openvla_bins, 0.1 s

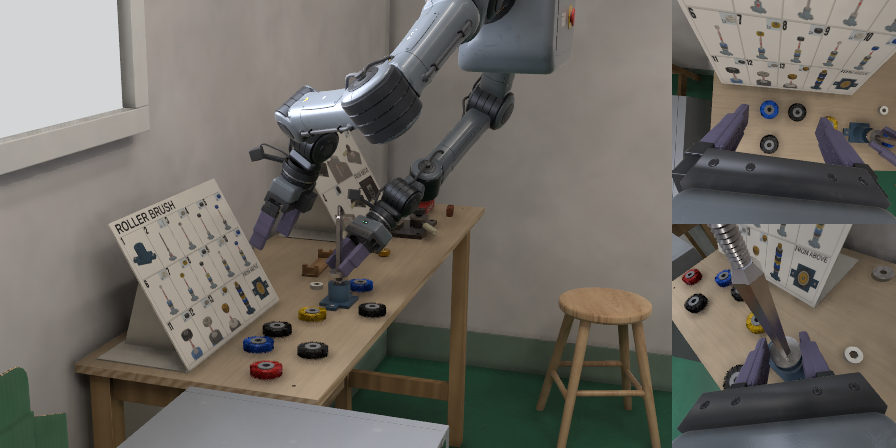R 7 90 2141, -67 72 -21, -50 -22 84, 43. L -121 19 1867, -40 83 40, 42 -22 88, 94. Base. Camera 709, 0 -97 -25

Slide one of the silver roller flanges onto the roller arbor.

128 131 129 128 128 128 89 128 128 128 128 128 128 255 128 128 128
